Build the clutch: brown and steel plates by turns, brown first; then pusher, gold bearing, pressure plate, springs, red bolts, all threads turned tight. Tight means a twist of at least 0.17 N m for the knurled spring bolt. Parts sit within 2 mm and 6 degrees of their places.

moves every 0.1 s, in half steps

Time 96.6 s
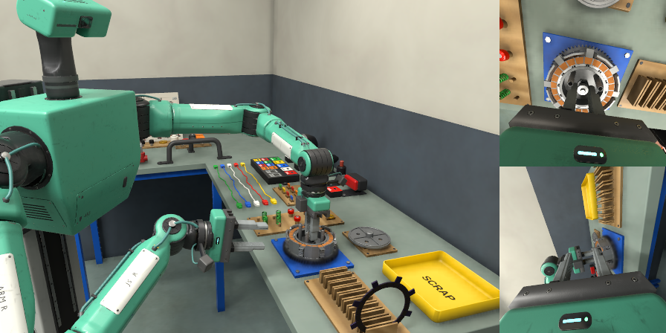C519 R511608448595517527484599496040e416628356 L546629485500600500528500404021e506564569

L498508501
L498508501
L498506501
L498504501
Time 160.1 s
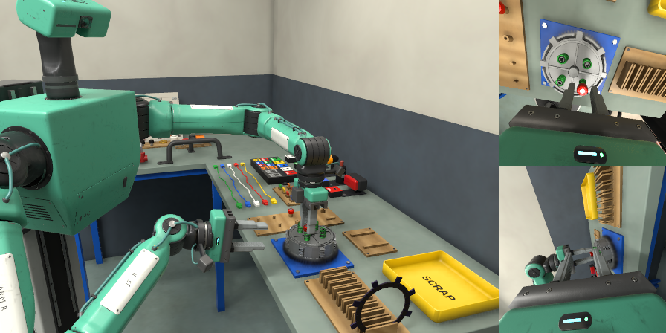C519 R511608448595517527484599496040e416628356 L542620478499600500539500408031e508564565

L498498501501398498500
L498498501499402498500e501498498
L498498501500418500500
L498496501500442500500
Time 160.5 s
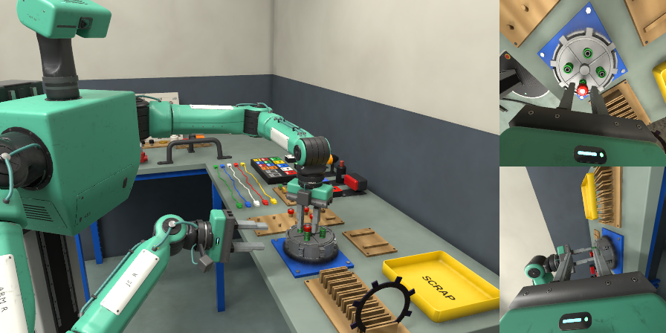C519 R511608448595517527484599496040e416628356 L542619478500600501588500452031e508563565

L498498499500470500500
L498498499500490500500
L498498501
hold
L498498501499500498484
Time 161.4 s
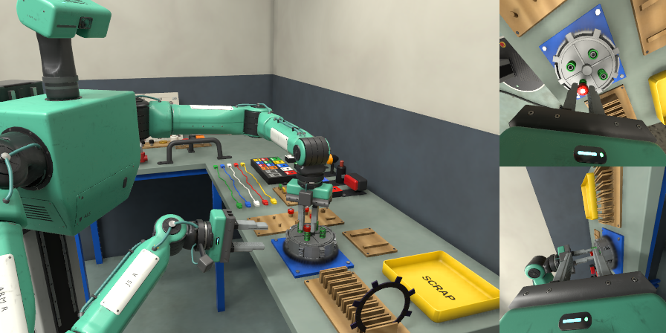C519 R511608448595517527484599496040e416628356 L542619478500600500592500460021e508564565

L498498501500522500493
L498498501500546500504
L498498501500572500500
L498498501500592500500e502498493
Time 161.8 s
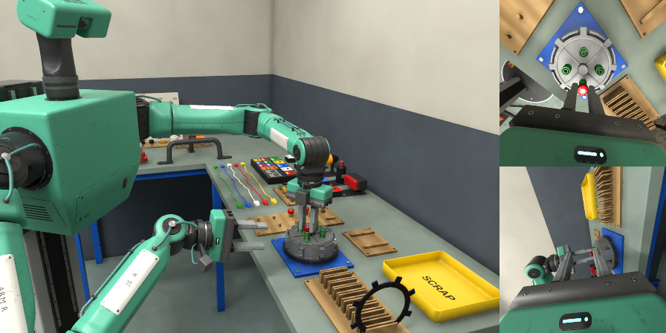C519 R511608448595517527484599496040e416628356 L542619478500600500573500432021e508564565

L498498501501600502500
L498498501501604502500e501494498
L498498499500602500500
L498498499500602500500
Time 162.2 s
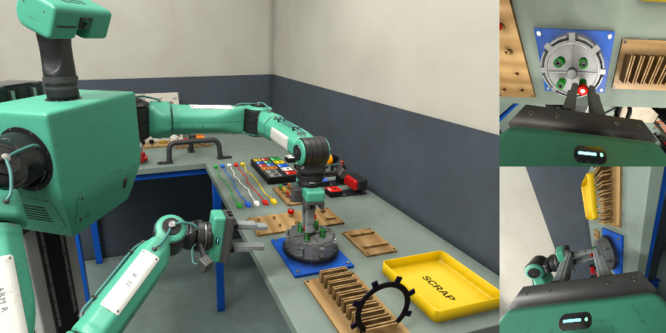C519 R511608448595517527484599496040e417629356 L542619478500600500505500400021e508563565

L498498499500604500500e502496493
L498498499500604500500
L498498499500604500500
L498498499500602500500e502498493
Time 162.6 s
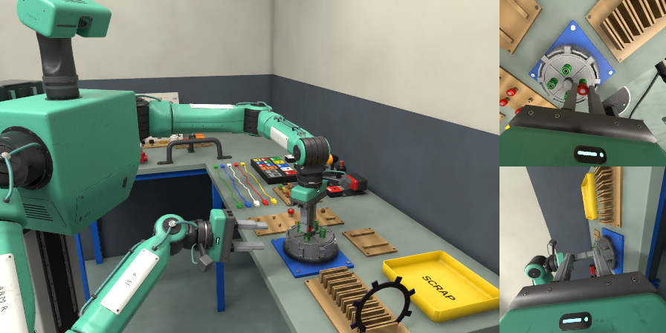C519 R511608448595517527484599496040e416628356 L542619478500600501432501427021e508563565

L498498499501602502500
L498498499501602502500
L498498499500604500500e501494498
L498498499498604501500
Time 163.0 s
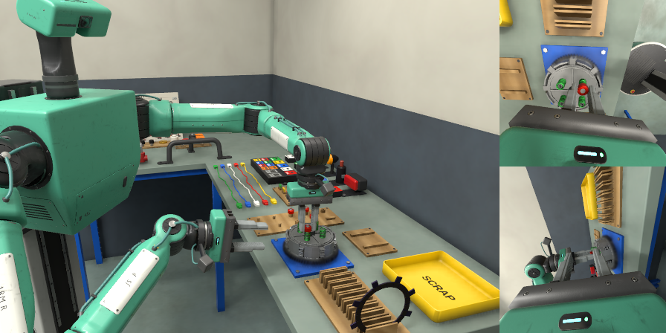C519 R511608448595517527484599496040e416628356 L542620478500600501400500496021e508561564

L498498499498604501500
L498498499500602500500e502498493
L498498499500602500500
L498498499500602500500
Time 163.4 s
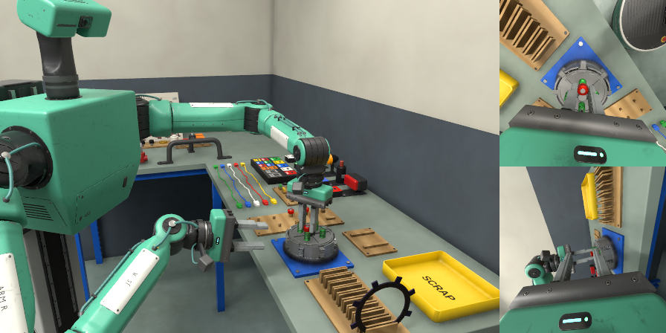C519 R511608448595517527484599496040e416628356 L542620478501600501420500561021e508561565

L498498499500604500500e502498493
L498498499501604502500
L498498499501604502500
L498498499500604500500e501496498
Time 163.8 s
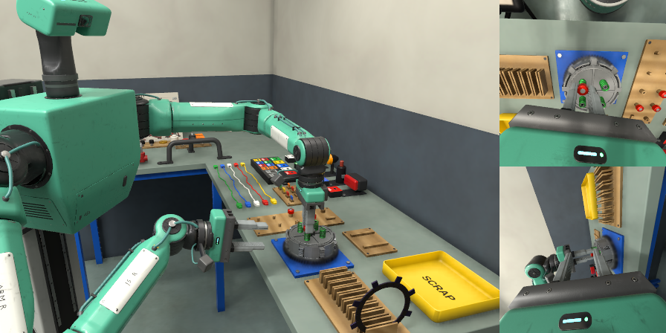C519 R511608448595517527484599496040e416628356 L542620478501600501497499600021e508561565

L498498499500604500500
L498498499500600500500
L498498499498580501500
L498498499498558501500
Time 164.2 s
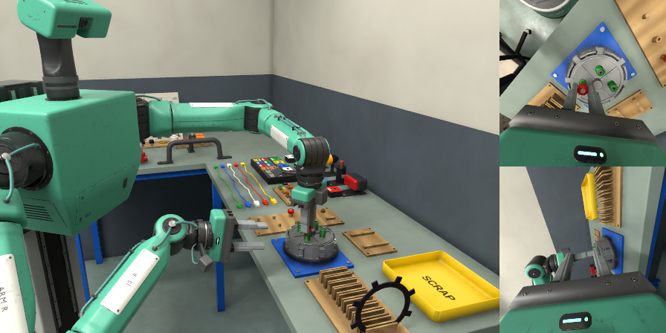C519 R511608448595517527484599496040e416628356 L542620478501600501564499577021e508560565

L498498499500530500500
L498498499500510500500
hold
hold
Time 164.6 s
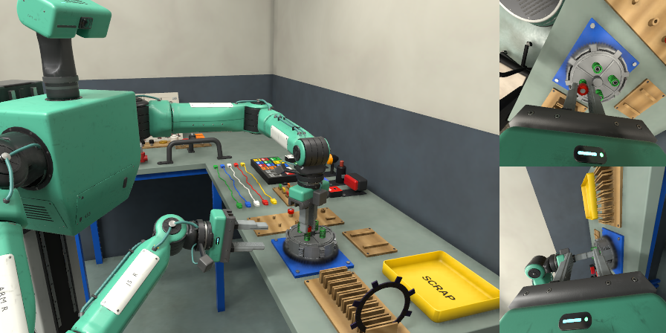C519 R511608448595517527484599496040e416628356 L542620478501600501574499567021e508560565

L498498499500476500510e502496493
L498498499500452500500
L498498501500426500500
L499500502500406500500e500502500
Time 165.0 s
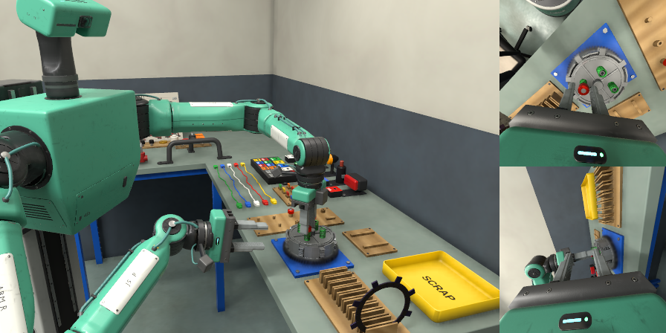C519 R511608448595517527484599496040e416628356 L542620478501600501555499584031e508560565

L498498501500400500500
L498498501500398500500
L498498501500396500500e500502500
L498498501500398500500
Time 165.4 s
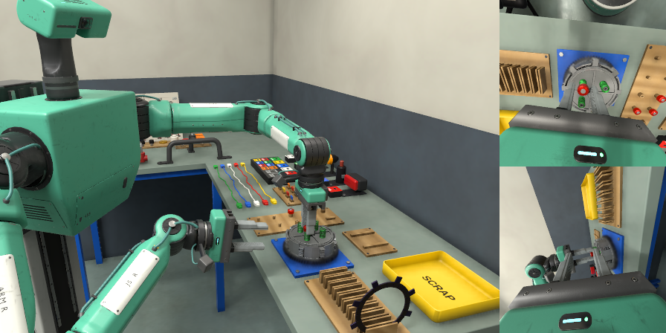C519 R511608448595517527484599496040e417629356 L542620478500600500472500596031e508560565

L498496501502398499500
L498498501502396499500
L498500499499396498500e501504496
L498498499499398498500
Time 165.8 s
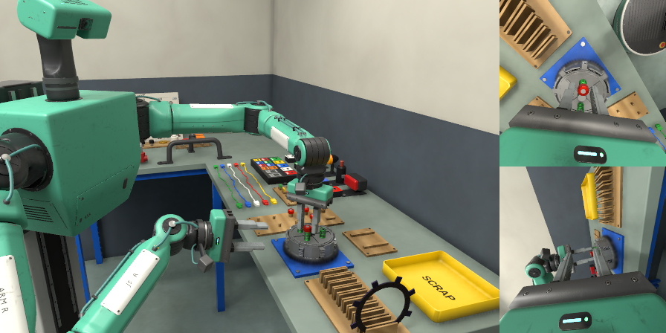C519 R511608448595517527484599496040e417628356 L542620478501600501412500547031e508561565

L496498501500398500500e502500493
L496500501500398500500
L498498501500398500500
L498498501500396500500e502504493
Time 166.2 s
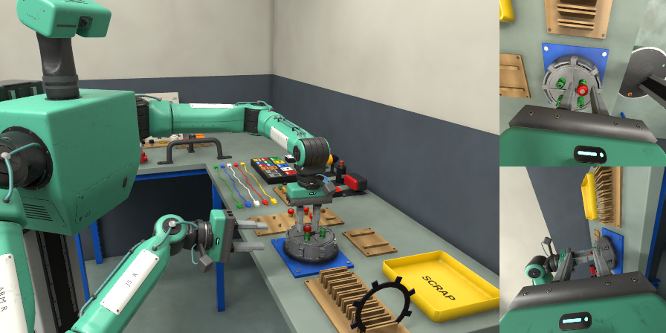C519 R511608448595517527484599496040e416628356 L542620478500600501402501481031e508562565

L498496501500396500500
L498496499500398500500
L498498501500398500500e502502493
L498500501500396500500
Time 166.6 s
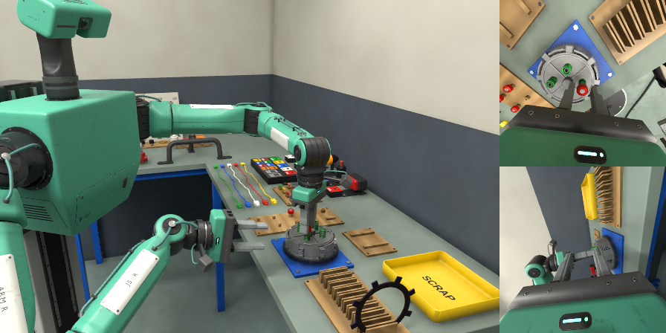C519 R511608448595517527484599496040e416628356 L542620478500600501453500412031e508562565

L498498501499396498500
L498498501499398498500e501506496
L498498501500396500500
L498498501500396500500e502502493
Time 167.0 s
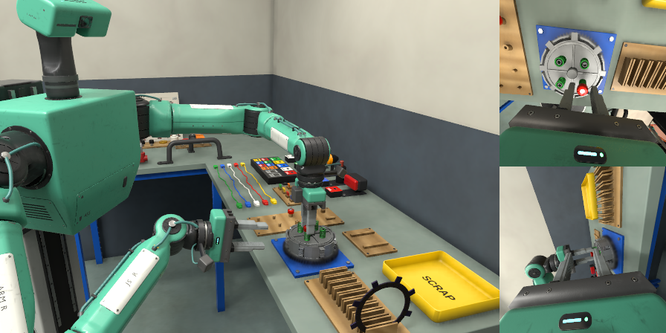C519 R511608448595517527484599496040e416628356 L542620478500600500520500402031e508564565

L498498501500398500500
L498498499500402500500
L498498501500418500500
L498498501499442498500e501496498
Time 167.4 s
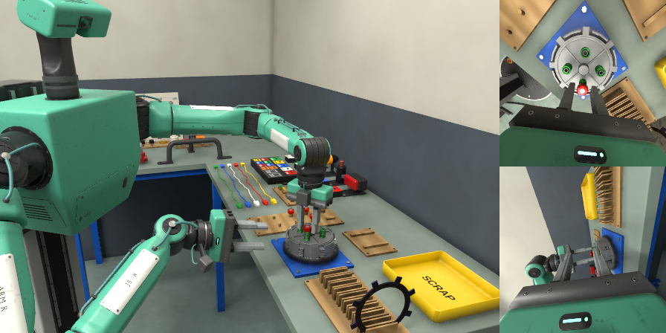C519 R511608448595517527484599496040e416628356 L542620478500600500585500448031e508565565

L498498501499470498500
L498498499500490500500
hold
L498498501
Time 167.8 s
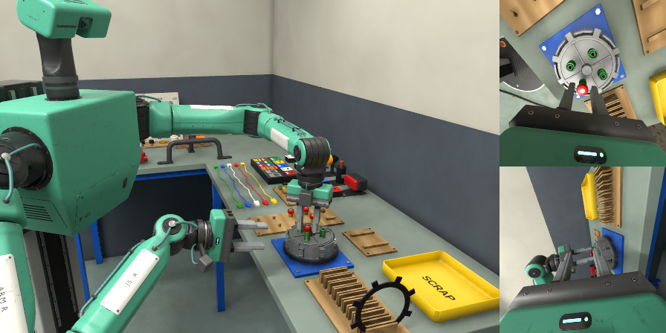C519 R511608448595517527484599496040e416628356 L542620478500600500592500461031e508564565

L498498501500502500484
hold
hold
hold
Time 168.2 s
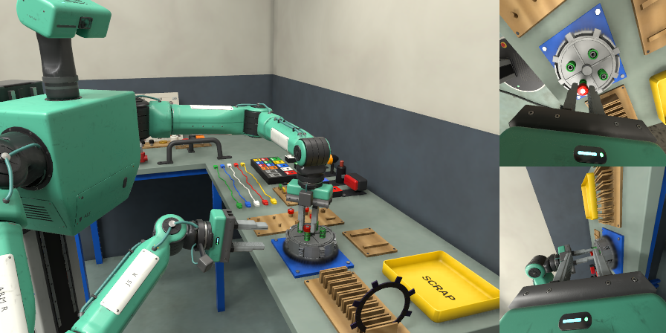C519 R511608448595517527484599496040e416628356 L542620478500600500592500460021e508564565

L498498501499504498500
L498498501499522498493
L498498501500544500504
L498498501500572500500
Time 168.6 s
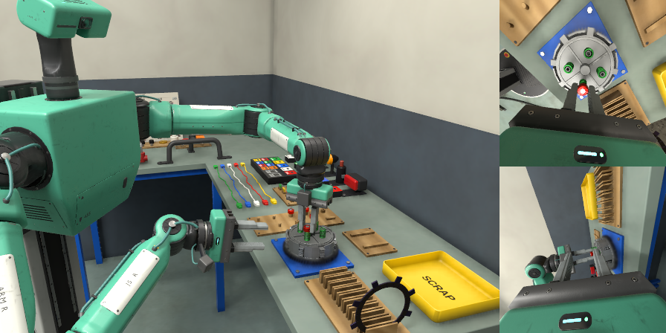C519 R511608448595517527484599496040e416628356 L542620478500600500583500445021e508564565

L498498501500592500500
L498498501500600500500e501492498
L498498501500602500500
L498498499500604500500
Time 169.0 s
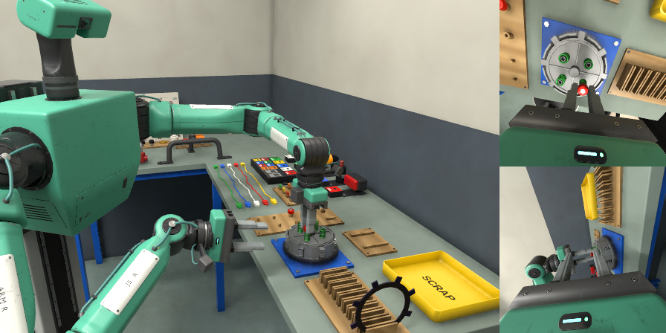C519 R511608448595517527484599496040e416628356 L542620478500600500533500406021e508563565

L499498498500604500500
L499498498500602500500e502498493
L499498498500604500500
L499498498500604500500e501492498
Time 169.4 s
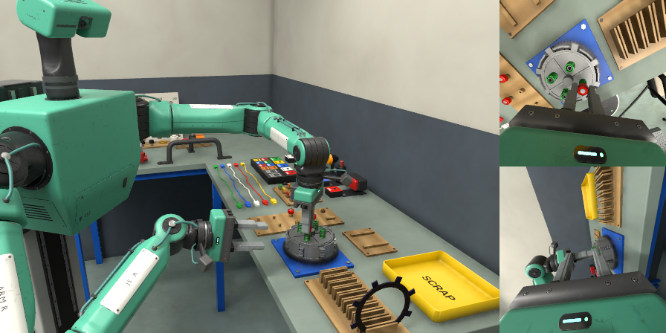C519 R511608448595517527484599496040e416628356 L542620478500600501448501415021e508563565

L498498499500604500500
L498498499500602500500
L498498499501602502500
L498498499501602502500e502494493
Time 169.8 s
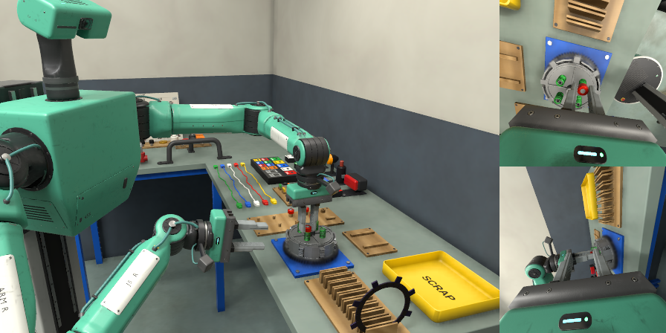C519 R511608448595517527484599496040e417629356 L542620478501600501405501468021e508562565

L498498499500602500500
L498498499500604500500
L498498499500604500500
L498498499500602500500e502496493
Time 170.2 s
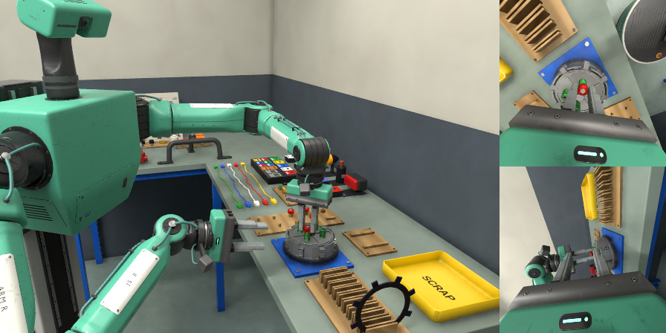C519 R511608448595517527484599496040e416628356 L542620478501600501415500553021e508561565

L498498499500602500500
L498498499501602502500
L498498499501604502500e501496498
L498498499500604500500
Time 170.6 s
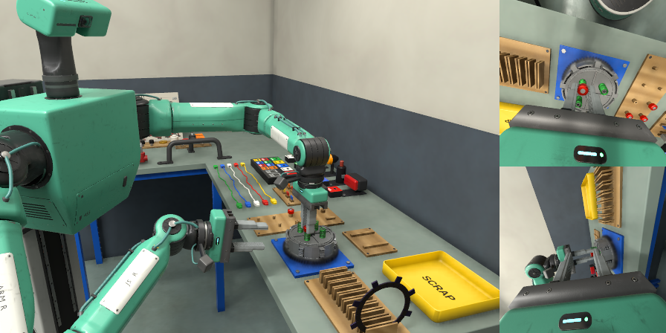C519 R511608448595517527484599496040e416628356 L542620478501600501477499597021e508560565

L498498499500604500500
L498498499500602500500
L498498499500600500500e502496493
L498498499500582500500
